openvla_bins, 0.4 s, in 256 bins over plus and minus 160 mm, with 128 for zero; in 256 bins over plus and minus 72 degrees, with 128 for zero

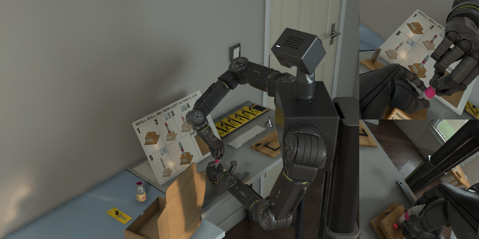R 159 162 2027, 2 88 47, 87 22 -45, 7, tips 16 29 104, 18 54 106, 5 43 103, -8 36 47, -18 35 43. L 157 198 2042, 20 -28 94, 98 5 -19, 11, tips 12 -23 106, 21 -47 105, 0 -47 105, -8 -36 47, -19 -36 42. Base. Camera 1245, -6 -87 -49

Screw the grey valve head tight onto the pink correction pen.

128 128 128 128 128 128 0 128 128 128 128 128 128 128 128 128 128 128 128 128 128 128 128 128 128 128 128 128 0 128 128 128 128 128 128 128 128 128 128 128 128 128 128 128 128 128 128
